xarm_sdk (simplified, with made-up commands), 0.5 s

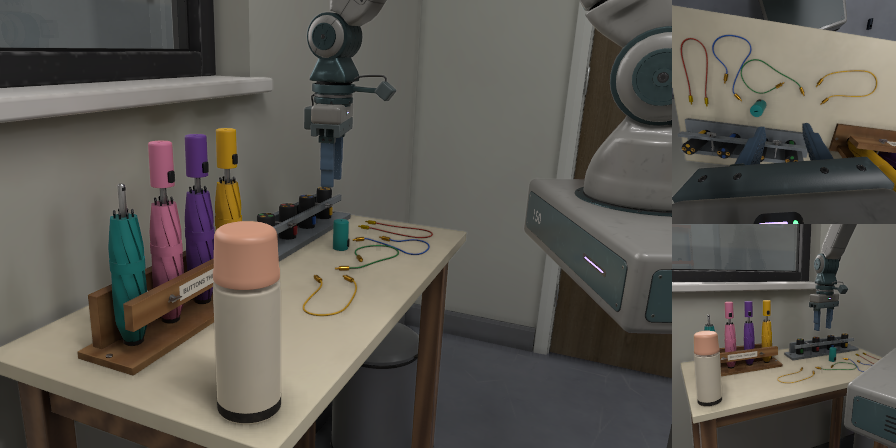R 472 -217 850, 0 -1 -100, 21 98 -1, 52. Base. Camera 472 770 1062, -1 -96 -29, -100 0 2
arm.set_servo_cartesian([472.1, -216.9, 850.4, -179.7, 0.3, 167.8])
arm.set_gripper_position(401)
base.move(0.0, 0.0, 0.0)

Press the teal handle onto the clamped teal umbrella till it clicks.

arm.set_servo_cartesian([454.0, -276.4, 791.6, -179.7, 0.5, 170.2])
base.move(-0.1, 0.0, 0.0)
